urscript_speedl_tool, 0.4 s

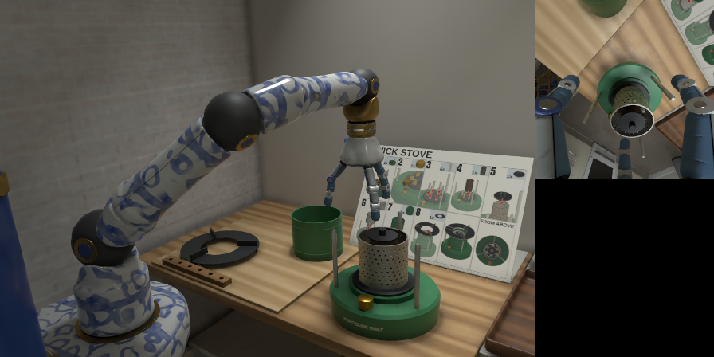R 184 337 941, 0 100 0, 92 0 -39, 140, tips 0 -77 147, 68 40 147, -68 40 147. Base. Camera 559, -2 27 96, 100 7 0

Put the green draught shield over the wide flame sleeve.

speedl(in_tool([0.210, -0.197, 0.055, 0.00, 0.00, 0.00]), a=5)
rq_move(0)
set_thumb([0.000, 0.000, 0.000])
set_index([0.000, 0.000, 0.000])
set_middle([0.000, 0.000, 0.000])
set_base([0.000, 0.000, 0.000])
